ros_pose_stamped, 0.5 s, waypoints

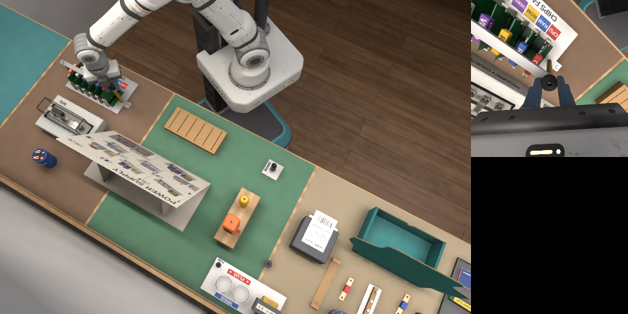R -120 -472 946, 2 -1 -100, 37 93 0, 25. Base. Camera 647 -480 2080, -25 18 -95, 58 82 0
pose: {position: {x: -0.1196, y: -0.4716, z: 0.9457}, orientation: {x: 0.188, y: 0.982, z: -0.002, w: 0.008}}
gripper: {position: 0.0248}
base: {forward: 0.0000, left: 0.0000, turn_left: 0.000}

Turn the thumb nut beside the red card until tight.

pose: {position: {x: -0.1243, y: -0.4714, z: 0.9454}, orientation: {x: 0.719, y: 0.695, z: -0.001, w: 0.007}}
gripper: {position: 0.0190}
